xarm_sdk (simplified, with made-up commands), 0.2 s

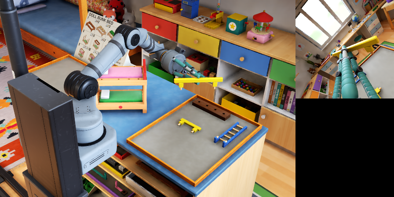R 546 -148 318, -20 -98 -1, -98 20 -1, 22. Base. Camera -576 -915 1106, 61 57 -55, 69 -73 1
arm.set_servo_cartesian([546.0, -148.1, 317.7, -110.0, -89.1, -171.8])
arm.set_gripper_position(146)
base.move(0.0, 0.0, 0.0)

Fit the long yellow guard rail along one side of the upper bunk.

arm.set_servo_cartesian([546.0, -146.4, 318.0, -103.3, -89.2, -178.5])
arm.set_gripper_position(122)
base.move(0.0, 43.8, 0.0)
